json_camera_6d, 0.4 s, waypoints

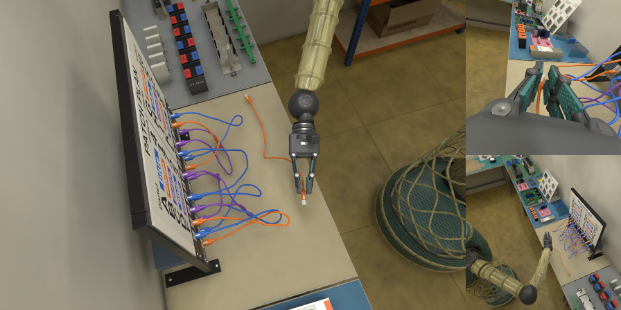R 194 89 830, -2 99 -12, -98 0 17, 12. Base. Camera 1757, -12 -46 -88
{"arm": {"position": [0.194, 0.089, 0.830], "rotation": [-0.173, -0.123, -0.977, -0.985, 0.001, 0.174], "gripper": 0.012}, "base": [0.000, 0.000, 0.000]}

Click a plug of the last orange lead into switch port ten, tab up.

{"arm": {"position": [0.159, 0.028, 0.745], "rotation": [-0.354, -0.192, -0.915, -0.828, -0.390, 0.403], "gripper": 0.000}, "base": [0.000, 0.000, 0.000]}
